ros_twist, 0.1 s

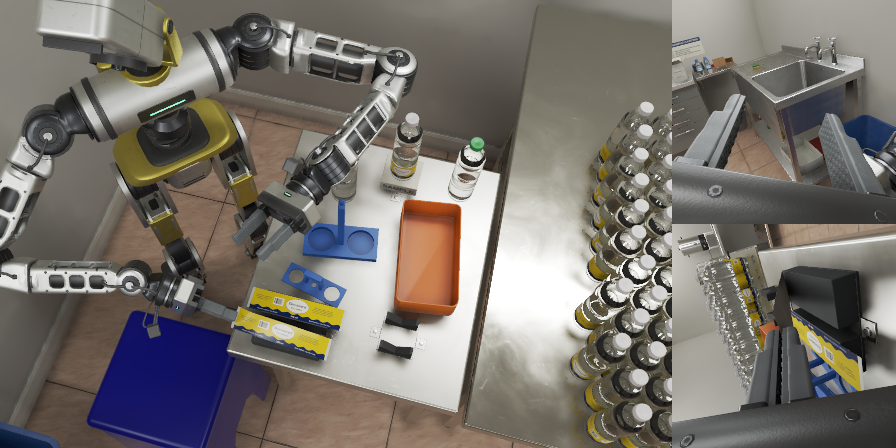R 474 -74 98, 69 65 -33, -24 -22 -95, 1. L 468 12 357, 34 -94 0, -85 -31 -42, 60. Base. Camera 931 -81 1393, -37 21 -90, 49 87 0

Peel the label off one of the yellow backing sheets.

right_twist: {linear: {x: 0.001, y: -0.007, z: 0.201}, angular: {x: -0.33, y: 0.45, z: -0.29}}
right_gripper: {position: 0.000}
left_twist: {linear: {x: 0.000, y: 0.000, z: 0.000}, angular: {x: 0.00, y: 0.00, z: 0.00}}
left_gripper: {position: 0.060}
cmd_vel: {linear: {x: 0.000, y: 0.000}, angular: {z: 0.00}}
